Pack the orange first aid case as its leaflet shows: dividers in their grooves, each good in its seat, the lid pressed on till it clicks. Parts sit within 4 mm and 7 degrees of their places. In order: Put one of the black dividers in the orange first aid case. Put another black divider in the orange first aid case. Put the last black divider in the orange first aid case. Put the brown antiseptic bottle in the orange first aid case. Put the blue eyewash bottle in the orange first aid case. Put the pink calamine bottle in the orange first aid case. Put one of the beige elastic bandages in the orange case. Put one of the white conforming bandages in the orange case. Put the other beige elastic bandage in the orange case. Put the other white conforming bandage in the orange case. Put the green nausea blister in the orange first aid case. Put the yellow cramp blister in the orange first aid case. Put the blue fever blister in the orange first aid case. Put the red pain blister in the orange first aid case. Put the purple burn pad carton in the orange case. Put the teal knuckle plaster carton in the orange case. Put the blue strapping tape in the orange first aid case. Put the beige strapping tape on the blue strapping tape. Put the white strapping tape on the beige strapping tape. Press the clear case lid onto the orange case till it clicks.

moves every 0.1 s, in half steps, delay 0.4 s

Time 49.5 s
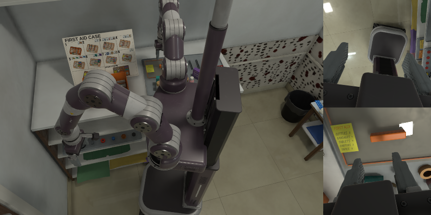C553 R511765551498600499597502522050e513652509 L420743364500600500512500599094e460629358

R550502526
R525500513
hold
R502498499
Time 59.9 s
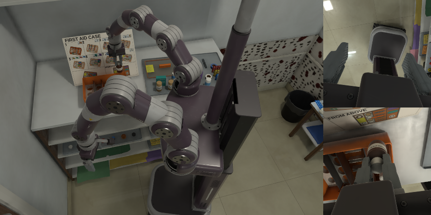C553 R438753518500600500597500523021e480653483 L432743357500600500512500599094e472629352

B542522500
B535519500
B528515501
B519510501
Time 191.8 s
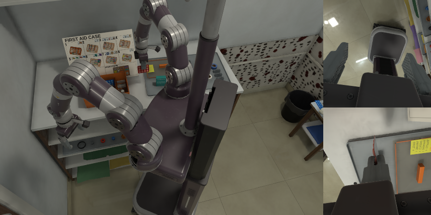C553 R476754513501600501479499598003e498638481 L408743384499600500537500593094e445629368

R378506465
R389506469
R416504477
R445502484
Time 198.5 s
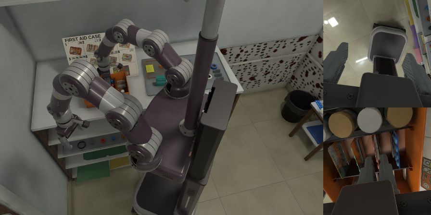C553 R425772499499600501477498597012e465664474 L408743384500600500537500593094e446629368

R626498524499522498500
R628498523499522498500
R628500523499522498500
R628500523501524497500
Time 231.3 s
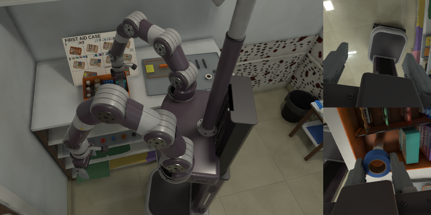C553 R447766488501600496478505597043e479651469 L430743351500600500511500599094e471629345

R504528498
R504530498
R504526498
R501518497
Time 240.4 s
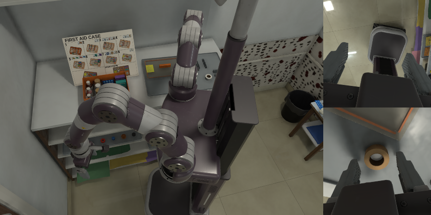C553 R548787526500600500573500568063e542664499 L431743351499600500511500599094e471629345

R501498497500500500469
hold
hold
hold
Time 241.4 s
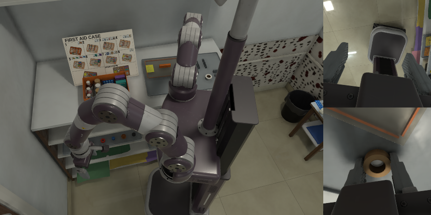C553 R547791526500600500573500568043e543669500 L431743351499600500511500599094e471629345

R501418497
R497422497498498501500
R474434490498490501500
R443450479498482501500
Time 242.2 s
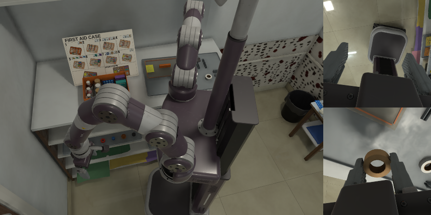C553 R545765525500600500571499570043e540648491 L431743351499600500511500599094e471629345

R382502453497462503500
R381500451497464503500
R381500451497464503500
R381502451497464503500
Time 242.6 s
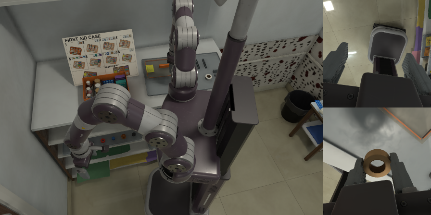C553 R526762518501600500557499582043e525642487 L431743351499600500511500599094e471629345

R382504453497464503500
R382504453498464505500
R382506453498462505500
R382508453497462503500
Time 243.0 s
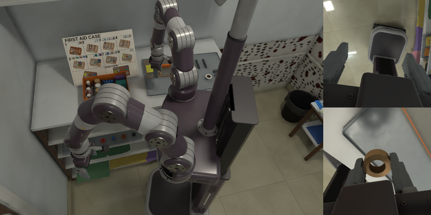C553 R498762507502600498529501596043e508642482 L431743351499600500511500599094e471629345

R390510456497466503500
R400508460497470503500
R426506469497478503500
R452504479499484503500
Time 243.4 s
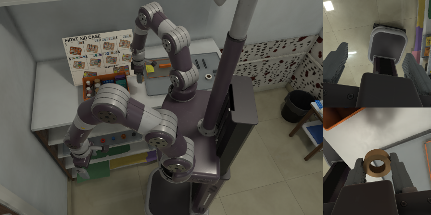C553 R472764497501600498502502600043e492645475 L431743351499600500511500599094e471629345

R477502488499492503500
hold
hold
hold
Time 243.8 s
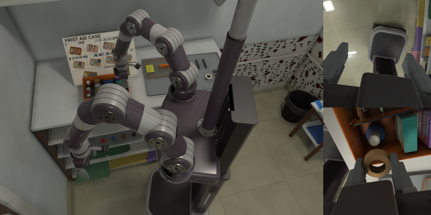C553 R452765490501600496482504598043e480650469 L431743351499600500511500599094e471629345

R500508500501500502500
R500520500
R502528499501500502500
R502530499
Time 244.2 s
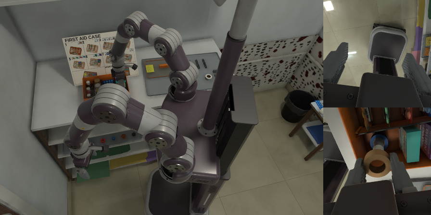C553 R448766488500600496477504597043e479651469 L431743351499600500511500599094e471629345

R502526499
R502518499
hold
hold
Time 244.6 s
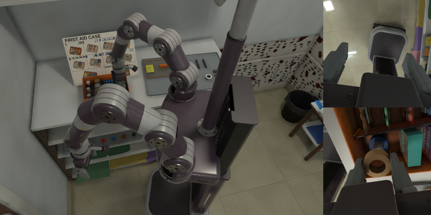C553 R448770488500600496477504597043e478654470 L431743351500600500511500599094e471629345

hold
hold
R501500497
R501504497
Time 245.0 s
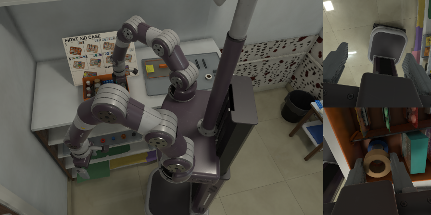C553 R448775488499600496477504597043e476657471 L431743351499600500511500599094e471629345

R502508499
R502508499
R504508498
R504510498
R502510499
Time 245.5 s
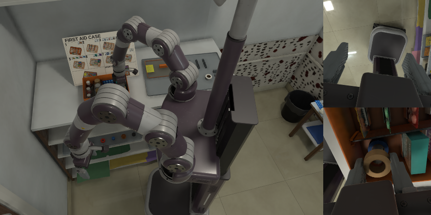C553 R448775488499600496477504597043e476658471 L431743351499600500511500599094e471629345

R501508497
R501508497
R501510497
R502510499
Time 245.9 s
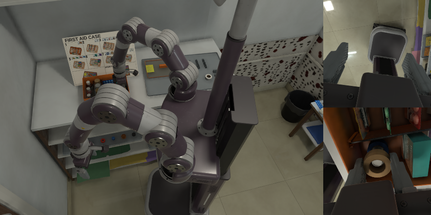C553 R448777488499600496477504597043e476660471 L431743351499600500511500599094e471629345

R502508499
R502508499
R504508498
R503510497
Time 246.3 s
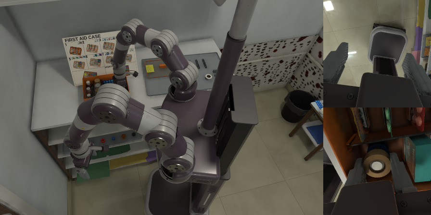C553 R448780488500600496477504597043e475662471 L431743351499600500511500599094e471629345

R501510497
R502508499
R502508499
R502510499
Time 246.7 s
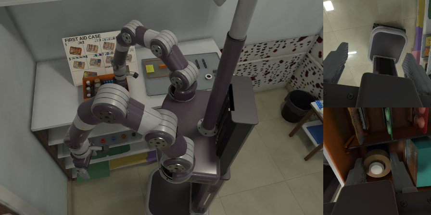C553 R448782488499600496477504597043e475664472 L431743351499600500511500599094e471629345

R502508499
hold
R501498497
hold
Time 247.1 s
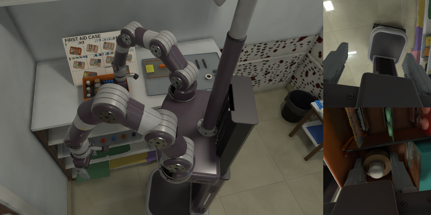C553 R448785488499600496477504597043e474666472 L431743351499600500511500599094e471629345

hold
hold
hold
hold
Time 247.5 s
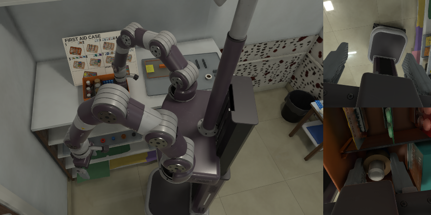C553 R448786488499600496477504597043e474667472 L431743351499600500511500599094e471629345

R502498499500500500510
R502498499500500500503
hold
hold
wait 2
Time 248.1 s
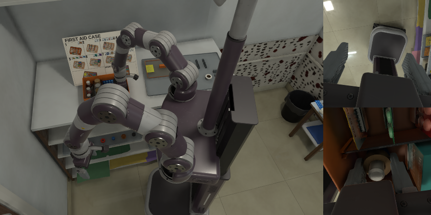C553 R448786488499600496477504597048e474667472 L431743351499600500511500599094e471629345

R501482497
R501464497
R502450499
R504440498
R502436499
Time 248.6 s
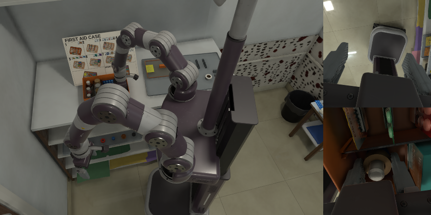C553 R448786488500600496477504597046e474667472 L431743351500600500511500599094e471629345

R504436500500500500516
R527442508
R557454517
R589474529
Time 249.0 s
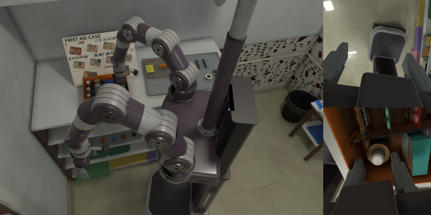C553 R448774488499600496477503597046e476658471 L431743351500600500511500599094e471629345

R611490535
R621498537502500499500
R623500538
R620500536
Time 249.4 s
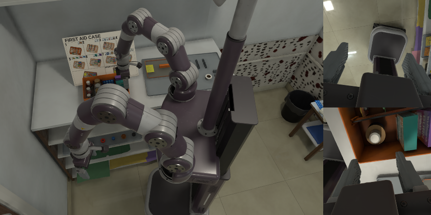C553 R456763491499600496477503597062e483648470 L431743351500600500511500599094e471629345

R623500534503500497500
R623500534
R625502533504500498500
R622502535
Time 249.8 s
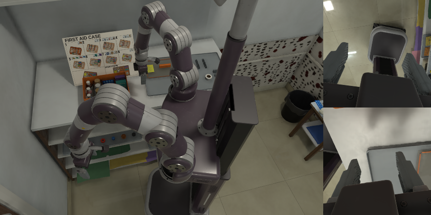C553 R481763499498600497477503597062e497643476 L431743351500600500511500599094e471629345

R623504532
R623504532
R622504535
R621506533
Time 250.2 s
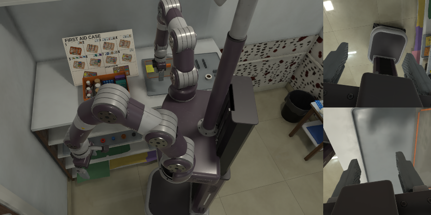C553 R507764507498600499477501597062e514642483 L431743351500600500511500599094e471629345

R622506535
R623506534
R623506534
R623506532
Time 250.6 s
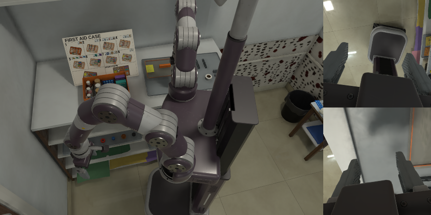C553 R533765515498600499477501597062e531644487 L431743351500600500511500599094e471629345

R621506533
R614504532504500498500
R604504529
R577504521
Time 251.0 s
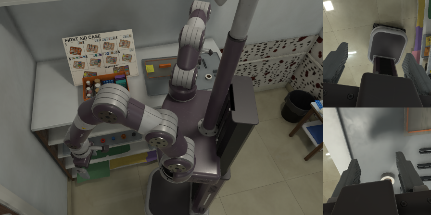C553 R559766523499600499477501597062e547648490 L431743351500600500511500599094e471629345

R551502513
R527500506
hold
hold
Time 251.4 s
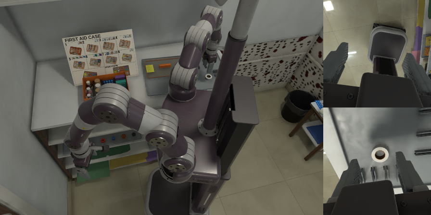C553 R580767529498600500477500597062e561655491 L431743351499600500511500599094e471629345

hold
hold
R502520499
R502542499
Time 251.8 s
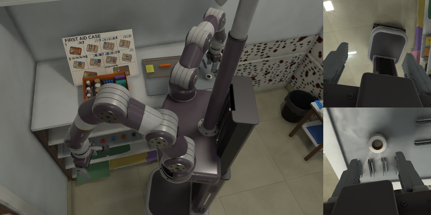C553 R587767531499600500477500597062e564658491 L431743351499600500511500599094e471629345

R500560500
R500566500
R501562497
R501552497501502497500
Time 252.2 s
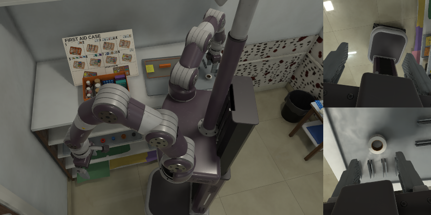C553 R587770531499600500477500597062e565659492 L431743351499600500511500599094e471629345

R501544497
R499534498
R499518498
hold
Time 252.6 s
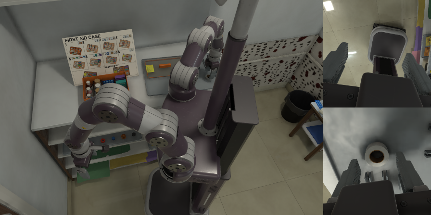C553 R587784531499600500477500597062e567670495 L431743351499600500511500599094e471629345

hold
R499498498500500500470
hold
hold
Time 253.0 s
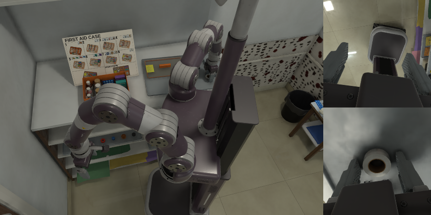C553 R587790531500600500478500598062e567677496 L431743351499600500511500599094e471629345

hold
hold
hold
R499474498
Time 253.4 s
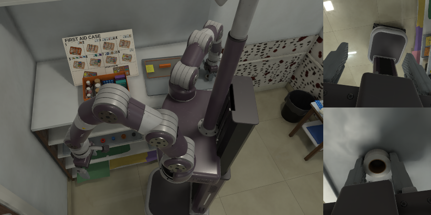C553 R587790531500600500478500598042e567677496 L431743351499600500511500599094e471629345

R499450498
R499432498
R501424497
R502418499
R496420500
R473432492
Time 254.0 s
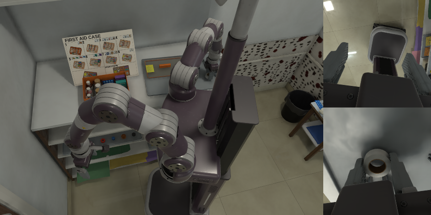C553 R587785531501600500478500598042e567672496 L431743351499600500511500599094e471629345

R443448483
R411470475498500501500
R388488468
R380498464
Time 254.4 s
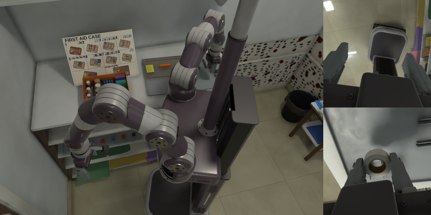C553 R587769531501600500478500598042e564659492 L431743351499600500511500599094e471629345

R378500463
R378498463496500502500
R378498463
R378500463
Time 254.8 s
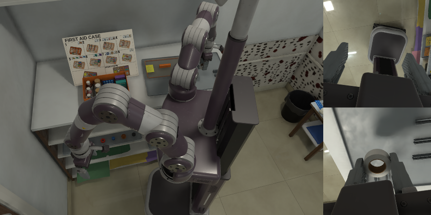C553 R573762527501600500478500598042e554649489 L431743351499600500511500599094e471629345

R378500463
R378500463
R380500464
R379502461497500503500
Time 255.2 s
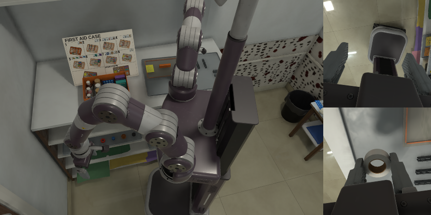C553 R543762519501600499478502598042e538644488 L431743351499600500511500599094e471629345

R382502459
R382504459
R382504457498500501500
R381504456
